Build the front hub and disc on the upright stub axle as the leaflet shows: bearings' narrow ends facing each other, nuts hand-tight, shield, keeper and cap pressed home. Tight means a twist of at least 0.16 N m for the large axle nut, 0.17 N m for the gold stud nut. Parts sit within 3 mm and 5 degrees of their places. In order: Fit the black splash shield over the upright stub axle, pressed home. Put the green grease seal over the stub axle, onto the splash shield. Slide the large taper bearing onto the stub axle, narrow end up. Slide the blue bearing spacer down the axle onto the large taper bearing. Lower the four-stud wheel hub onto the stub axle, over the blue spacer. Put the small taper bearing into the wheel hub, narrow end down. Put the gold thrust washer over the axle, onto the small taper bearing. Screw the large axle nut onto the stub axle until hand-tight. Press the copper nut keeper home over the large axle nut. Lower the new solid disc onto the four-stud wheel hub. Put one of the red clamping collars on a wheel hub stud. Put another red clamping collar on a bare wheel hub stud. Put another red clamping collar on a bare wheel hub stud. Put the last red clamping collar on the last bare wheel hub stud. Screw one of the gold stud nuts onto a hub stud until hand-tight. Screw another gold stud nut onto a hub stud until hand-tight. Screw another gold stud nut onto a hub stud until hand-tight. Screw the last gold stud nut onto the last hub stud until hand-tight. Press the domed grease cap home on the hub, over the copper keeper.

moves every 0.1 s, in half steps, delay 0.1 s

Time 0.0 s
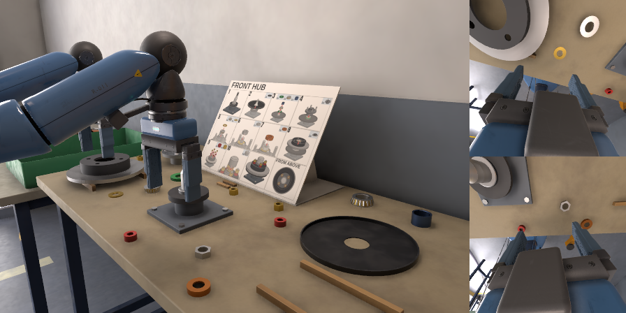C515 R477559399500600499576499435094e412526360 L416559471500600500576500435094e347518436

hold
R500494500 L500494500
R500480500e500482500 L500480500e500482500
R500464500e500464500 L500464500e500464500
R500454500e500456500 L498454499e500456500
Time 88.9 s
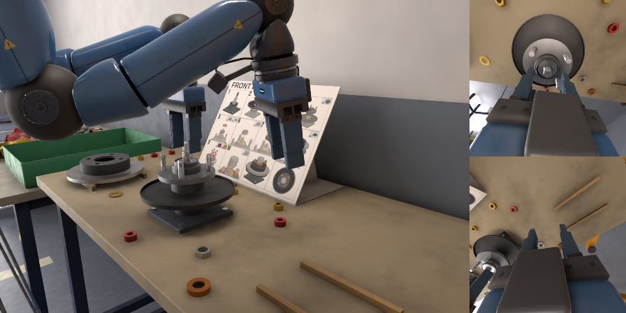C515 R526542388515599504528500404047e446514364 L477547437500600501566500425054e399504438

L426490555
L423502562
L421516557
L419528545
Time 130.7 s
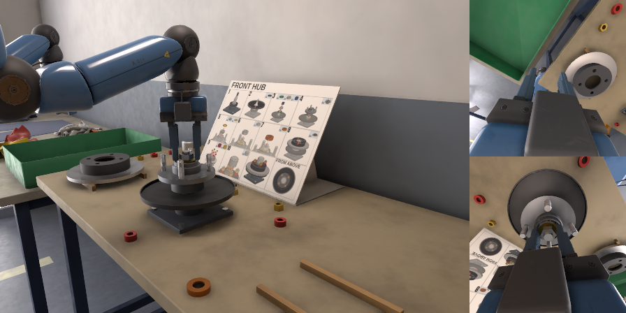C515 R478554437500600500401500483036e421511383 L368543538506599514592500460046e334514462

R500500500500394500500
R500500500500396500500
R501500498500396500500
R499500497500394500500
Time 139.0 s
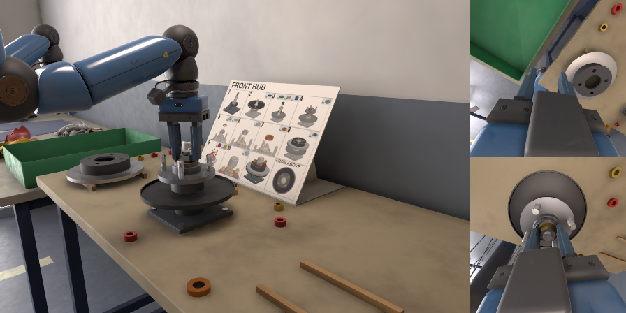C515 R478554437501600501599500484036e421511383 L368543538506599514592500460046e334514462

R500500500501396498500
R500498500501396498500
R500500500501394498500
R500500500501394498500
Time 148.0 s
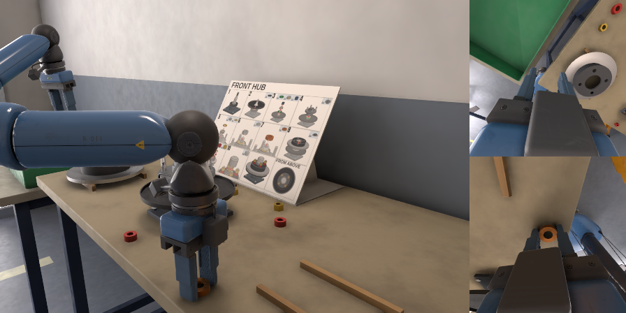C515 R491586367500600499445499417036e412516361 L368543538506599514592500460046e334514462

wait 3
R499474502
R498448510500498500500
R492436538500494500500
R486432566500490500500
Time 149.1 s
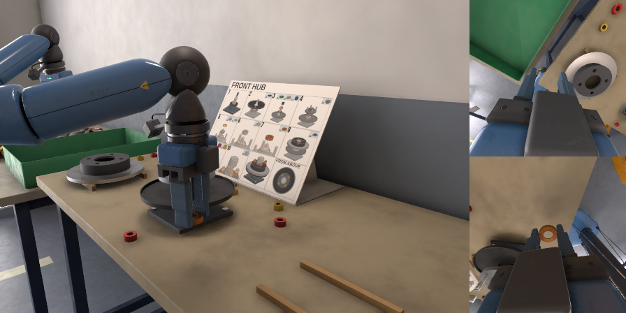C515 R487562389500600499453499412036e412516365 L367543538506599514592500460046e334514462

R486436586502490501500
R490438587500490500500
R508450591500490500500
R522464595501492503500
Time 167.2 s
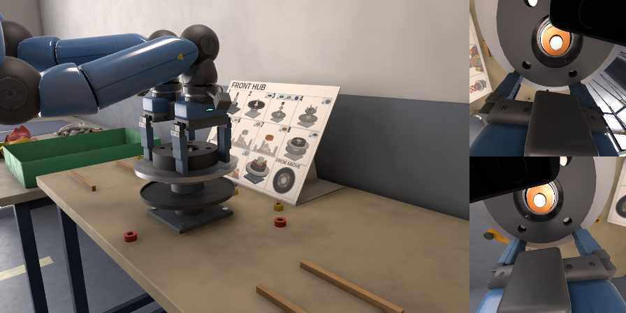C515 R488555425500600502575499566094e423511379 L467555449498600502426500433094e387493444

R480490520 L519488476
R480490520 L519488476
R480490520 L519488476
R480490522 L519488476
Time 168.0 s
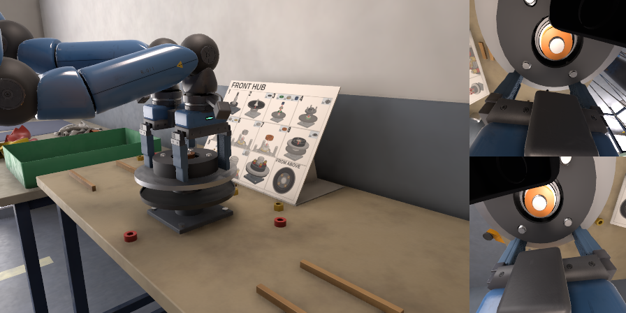C515 R488560425500600502575499566094e423511378 L467560449498600502426500433094e388493444

R480496520 L519494476
R480494520 L521492477
R481492522 L521490477
R480492522 L519488476
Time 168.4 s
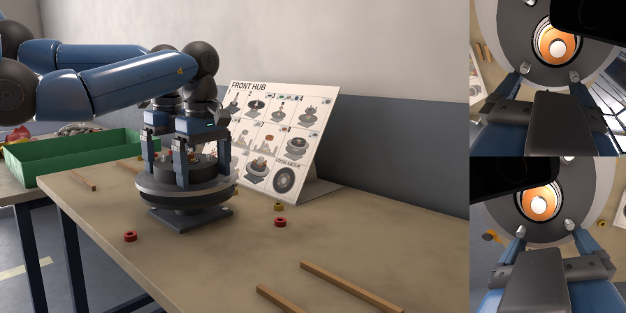C515 R488563425500600502575499566094e423511378 L467563449498600502426500433094e388492444

R480492522 L519490476
R480494522 L519492476
R480496522 L521492477
R480494522 L519490476
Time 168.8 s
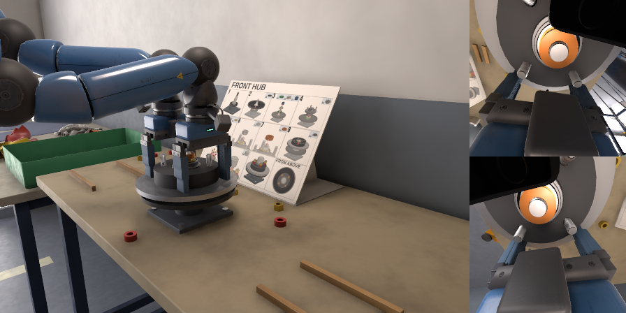C515 R488565425500600501575499566094e422512378 L467565449498600502426500433094e389492444

R480492522 L519488476
R480492522 L519490476
R480496522 L519492476
hold
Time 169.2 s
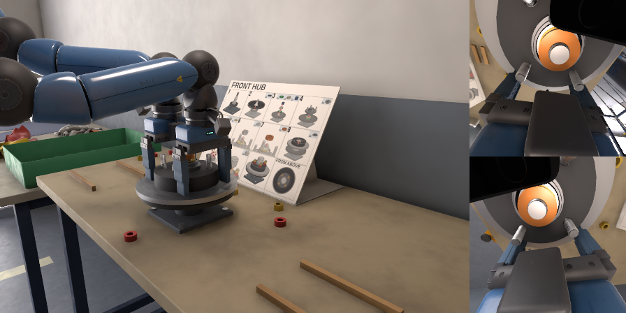C515 R488566425500600502575499566094e423511378 L467566449498600502426500433094e389491444

hold
R486496516 L514492484
R492496508 L507492490
R497496501 L502492496
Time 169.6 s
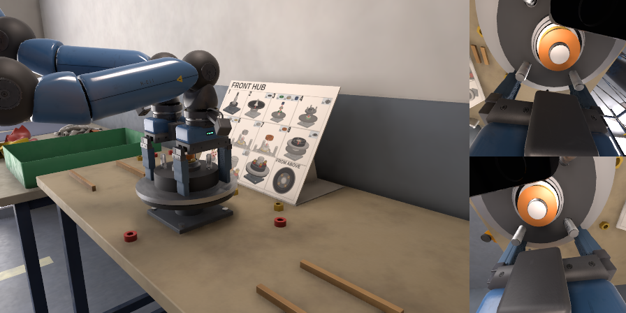C515 R488566425500600502575499566094e423511378 L467566449499600501426500433094e389491444

R505494493 L494492504
R514490484504500502500 L485488515
R519488478 L479488523
R514492484 L485492515
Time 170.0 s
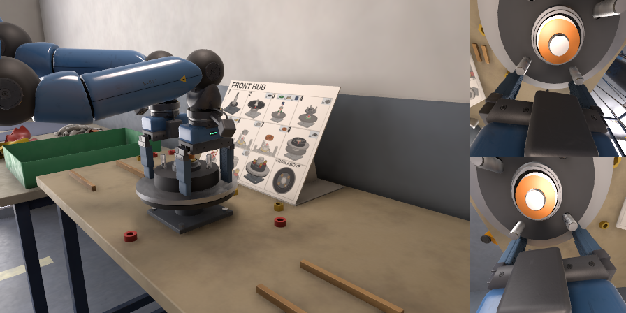C515 R490565423498600505574498567094e424511377 L465565451501600501426501433094e384496445

hold
hold
hold
hold
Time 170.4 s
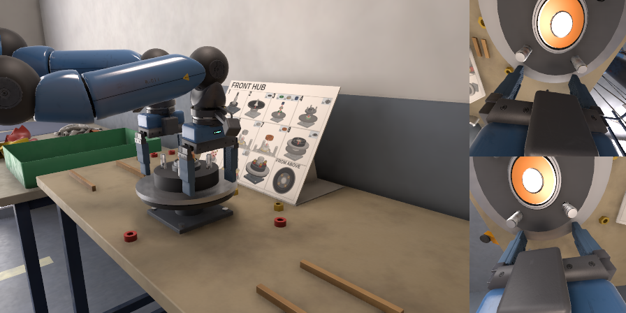C515 R492565421498600505575498567094e425511377 L463564452501600501426501433094e383496446

hold
R498496499
hold
L499498502
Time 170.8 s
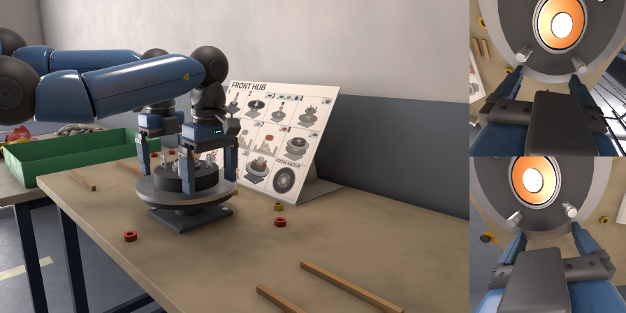C515 R492564421498600505575498567094e425511377 L463564452501600501426501433094e383496446

hold
hold
hold
L477492518500486500500
R498494499500502500460 L455488537499472497500
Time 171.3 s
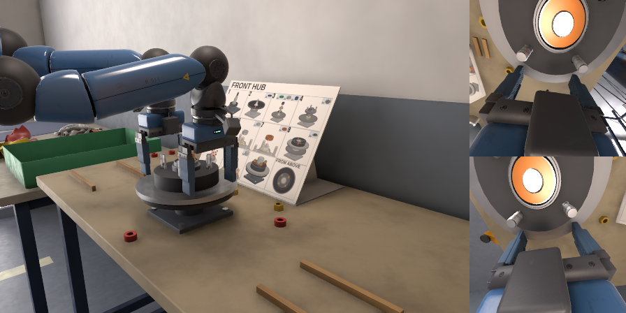C515 R492564421498600505575498567094e425511377 L463564453501600501426501433094e383496446

R492466499500514500460 L444488548499466497500
R486438496498526499460 L440486552498464499500
R477424492498532499500 L438484552498464499500
R465428489497536501500 L438486552498464499500
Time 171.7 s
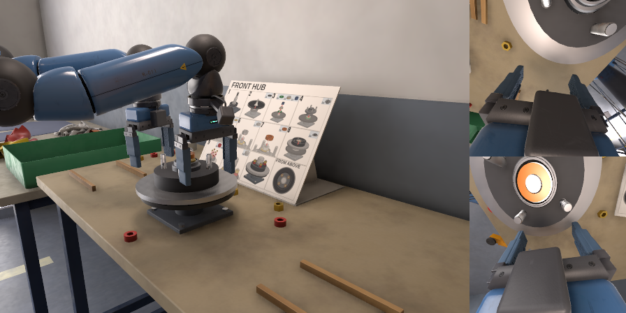C515 R490557421499600505581498559094e424511376 L452561462503600500444502417094e372504449

R458454490497538501461 L441488551499464497500
R458480497497536501500 L443488551499464497500
R458496501497536501500 L442488553498464499500
R457504503497536501500 L442486553498464499500
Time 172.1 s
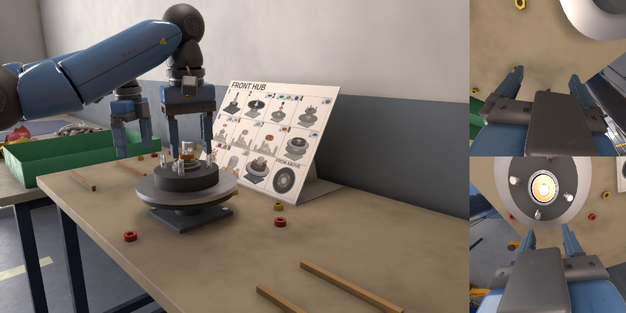C515 R482547419501600504594498534054e419513375 L439558474505600500469501405094e360510451

R439514484497530501500 L440486552501464498500
R418524462499524502500 L440488552501464498500
R417538455499524502500 L441488551501464498500
R427550462497528501500 L441486551501464498500
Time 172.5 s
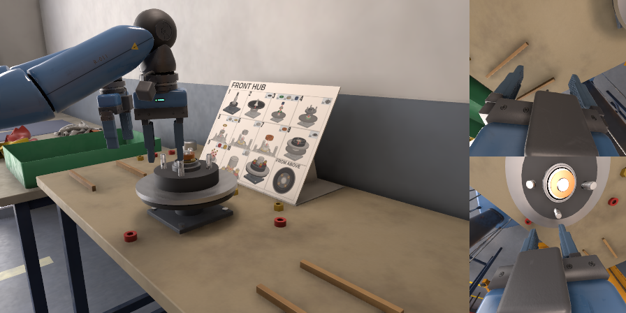C515 R469550416501600502599499511044e408516368 L426555486506600500497501400094e351513453

R446566474497532501500 L440486552501464498500
R465578485499536502500 L442488553501466498500
R477582492499536502500 L444488554501466498500
R480580496499534502500 L444488554501464498500
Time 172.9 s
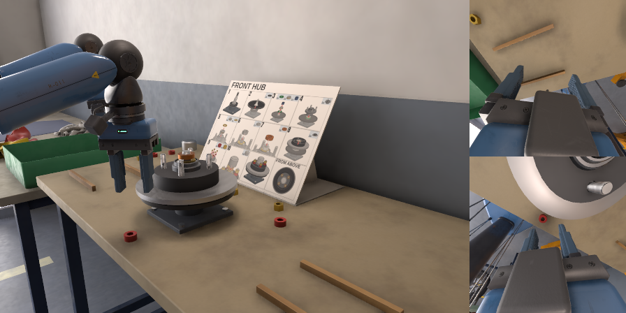C515 R456566409501600501599499483044e394517358 L411552499508600503527501404094e342515453

R485564495499524502500 L442488553501464498500
R491542496500512500500 L440486552501464498500
R495520498 L440486552503464499500
R496506498 L440486552503464499500
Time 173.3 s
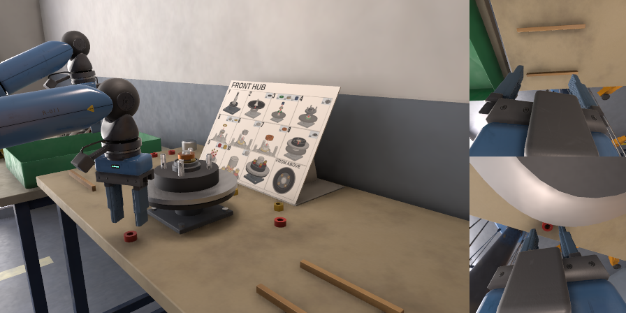C515 R453578408500600500595500469044e392517356 L400550509509599505550500413094e339515454

R500500500500500500500 L442486553503464499500
L441488555503464499500
L441488555503464499500
L440486552503464499500
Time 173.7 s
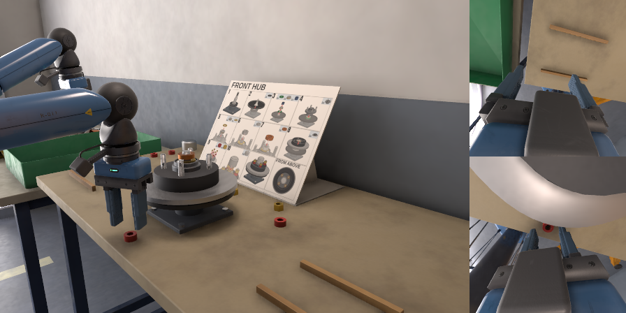C515 R453579408500600500595500468044e392517356 L385546523508599510574500433094e336515456

L440486552503464499500
L441486551503466499500
L448488545503474499500
L457490538502482501500
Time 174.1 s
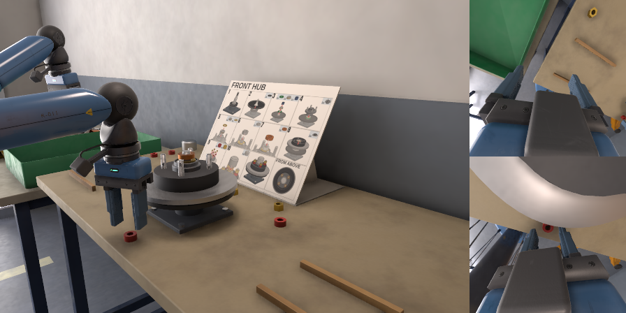C515 R453579408500600500595500468044e392517356 L372543534507599513589500454094e334515460

L477494523502490501500
hold
L500500500
hold
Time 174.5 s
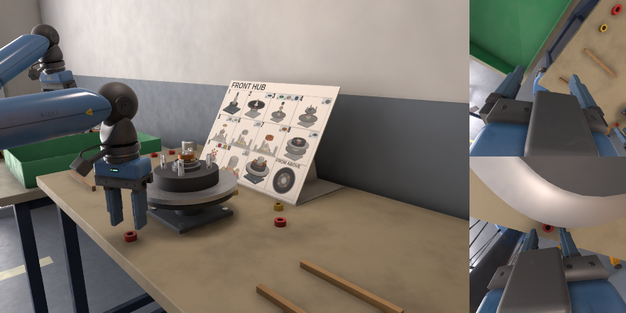C515 R453579408500600500595500468044e392517356 L367543538506599514592500460094e334514462

hold
R498500499
hold
R500502500
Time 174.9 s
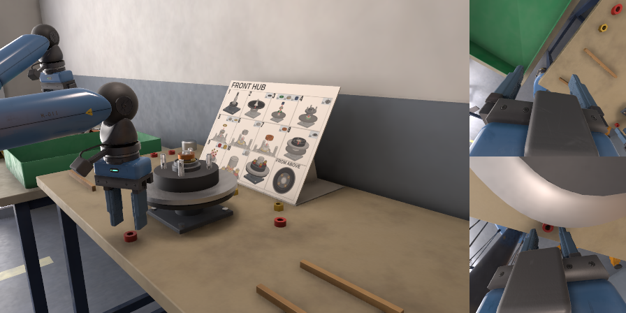C515 R453579408500600500595500468044e392517356 L367543538506599514592500460094e334514462

L500500500
hold
hold
R500514500 L500500500
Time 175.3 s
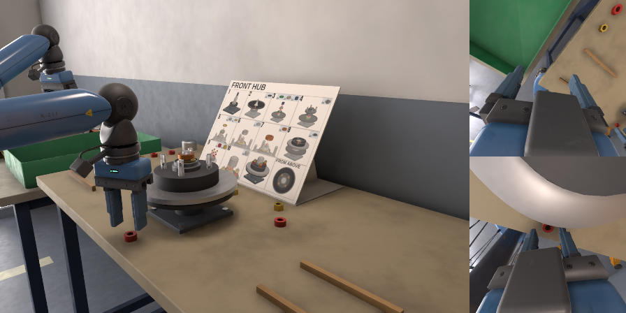C515 R453579408500600500595500468044e392517356 L367543538506599514592500460094e334514462

R500530500
R500530500
R501524498
hold
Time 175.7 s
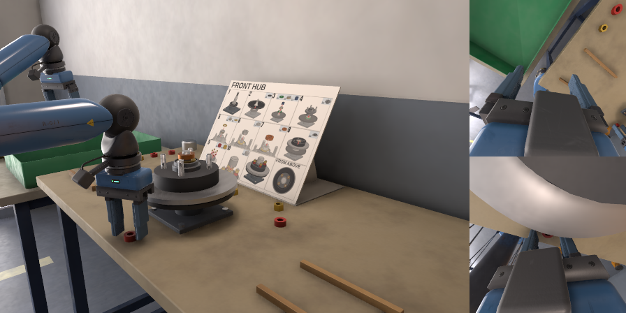C515 R453585408500600500595500468044e393517357 L367543538506599514592500460094e334514462

R500502500
hold
R498500499500500500460
R498500499500500500460
R500500500500500500460
hold
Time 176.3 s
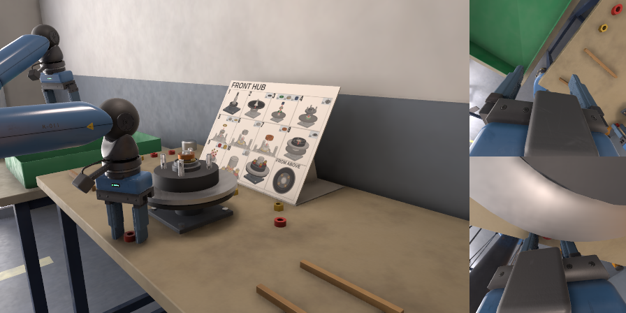C515 R453586408500600500595500468044e392517356 L367543538506599514592500460094e334514462

hold
R500500500500500500472
hold
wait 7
R502474501500504500500
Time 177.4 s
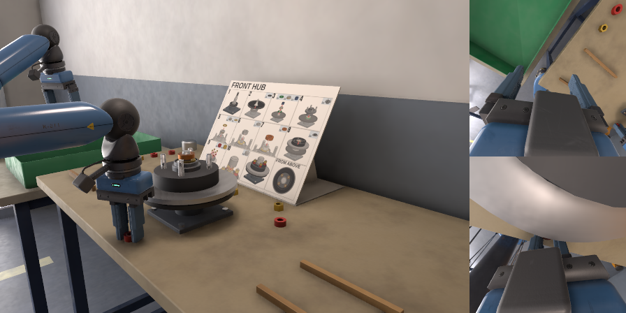C515 R453586408500600500595500468024e393517357 L367543538506599514592500460094e334514462

R504448502500508500500
R510434507500518500500
R515428511499530502500
R520424515499536502500
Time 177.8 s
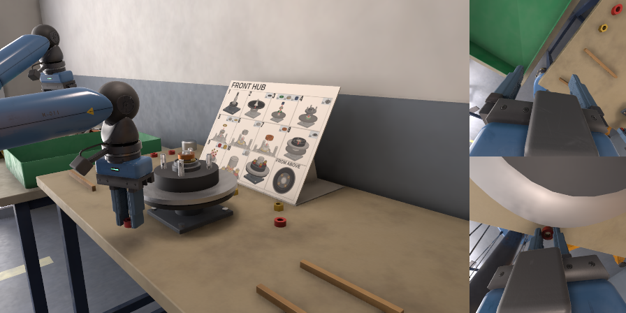C515 R454577409501600500592500461024e393517357 L367543538506599514592500460094e334514462

R523426517499536502500
R525428518500536500500
R530430522500536500500
R546440535497530501500
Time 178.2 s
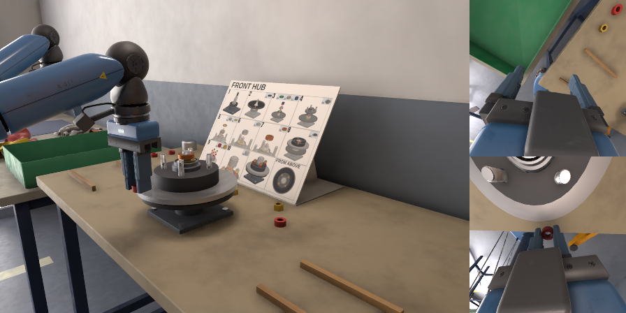C515 R460558413500600500576500435024e401517364 L367543538506599514592500460094e334514462

R565454550497524501500
R575466559500522500500
R576472561501524498500
R562476549500528500500
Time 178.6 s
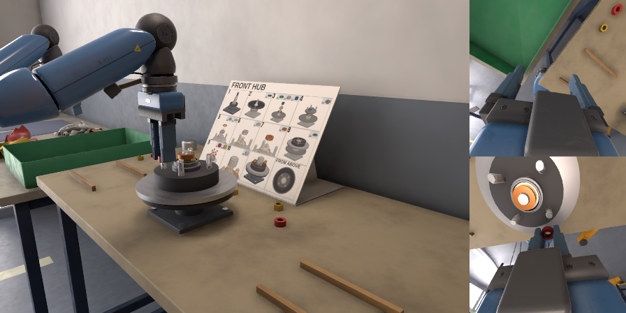C515 R474549424500600499561500421024e417513377 L367543538506599514592500460094e334514462

R545480533500534500500
R525488513503536499500
R514496504501536498500
R520504513500534500500
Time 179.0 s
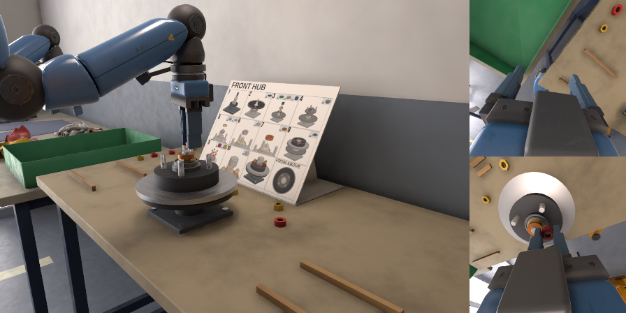C515 R482545431500600500542500409024e424510382 L368543538506599514592500460094e334514462

R534510526500532500500
R536514527500522500500
R528516521501510498500
R515510511501504498500
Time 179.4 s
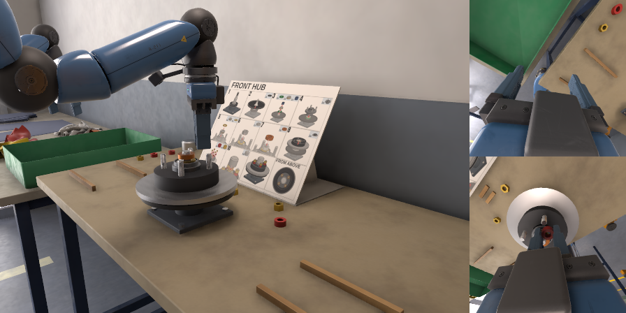C515 R489548435499600499520500402024e429507386 L367543538506599514592500460094e334514462

hold
hold
hold
hold
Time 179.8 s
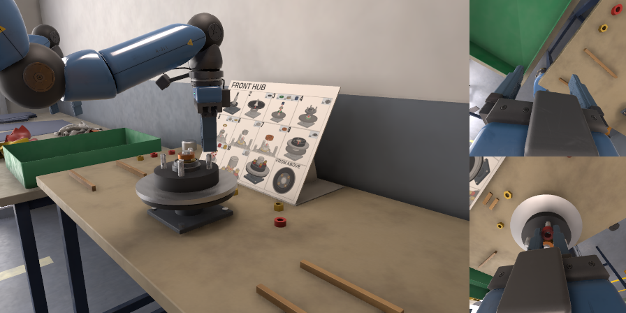C515 R490549436500600500519500402024e430507387 L367543538506599514592500460094e334514462

hold
hold
R498504499
R496508498
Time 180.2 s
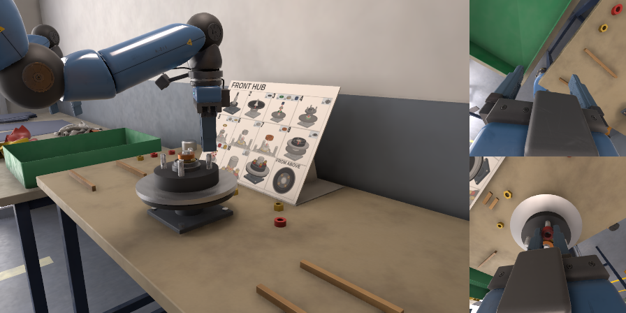C515 R490549436500600500519500402024e430507387 L367543538506599514592500460094e334514462

R497508497
R499508497
R500508500
R500508500
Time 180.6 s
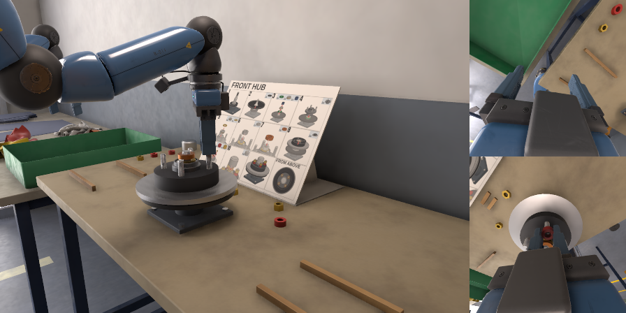C515 R490551436500600500519500402024e429507386 L367543538506599514592500460094e334514462

R500510500
R498512499
R498510499
R498510499
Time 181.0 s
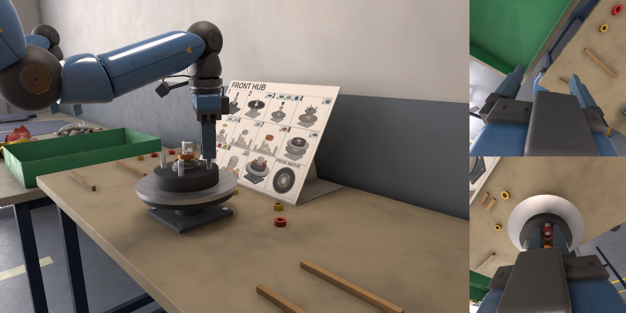C515 R490553436500600500519500402024e429507386 L367543538506599514592500460094e334514462

R501510498
R501510498
R498512499
R498512499
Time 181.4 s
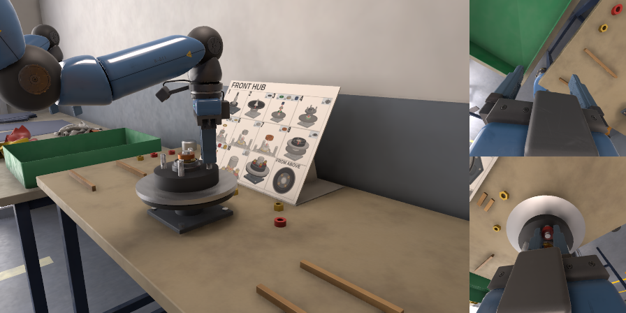C515 R490555436500600500519500402024e429507386 L367543538506599514592500460094e334514462

R500510500
R501510498
R501510498
R498508499
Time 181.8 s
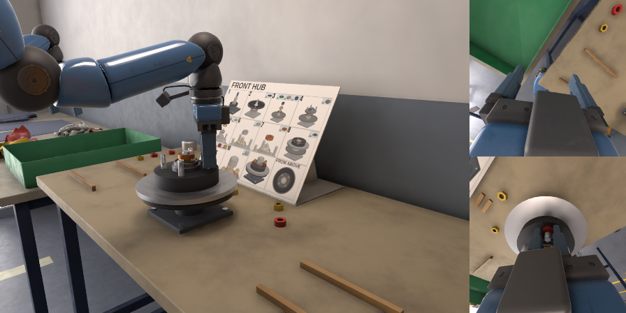C515 R490558436500600500519500402024e428508385 L367543538506599514592500460094e334514462

R498504499
hold
hold
R498502499499500502511
hold
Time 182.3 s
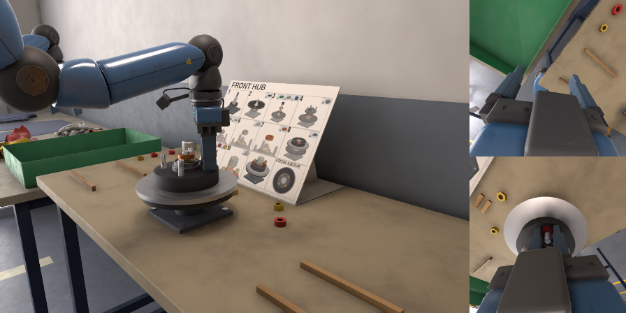C515 R490559436501600500519500402024e428508385 L367543538506599514592500460094e334514462

R498502499500500500500
hold
hold
R500500500
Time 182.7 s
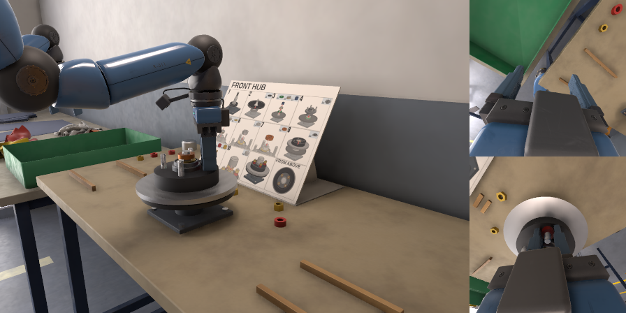C515 R490559436501600500519500402035e428508385 L367543538506599514592500460094e334514462

hold
hold
R500468500
R505440498500498500508
R528440490502490496500
